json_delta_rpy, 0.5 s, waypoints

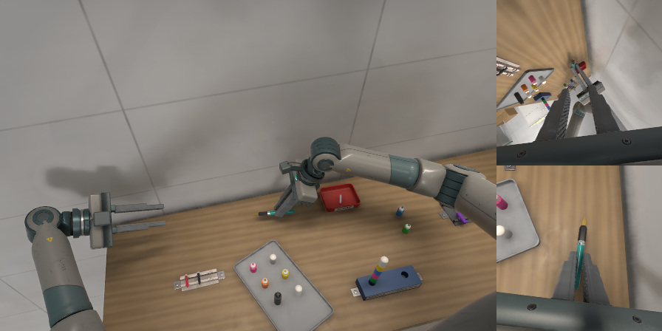R 618 -61 46, 16 39 -91, 93 -37 0, 11. L 672 267 173, -8 -93 -36, 84 -26 47, 32. Base. Camera 108 246 928, 61 -26 -75, -43 -90 -4

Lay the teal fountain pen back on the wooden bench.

{"right": {"position": {"x": -0.5, "y": 0.1, "z": -24.6}, "rotation": {"roll": -0.1, "pitch": -0.1, "yaw": 0.0}, "grip": 0.00}, "left": {"position": {"x": -0.1, "y": -0.2, "z": 0.1}, "rotation": {"roll": 0.0, "pitch": 0.3, "yaw": 0.1}}, "base": {"forward": 0.2, "left": -0.4, "turn_left": 0.0}}
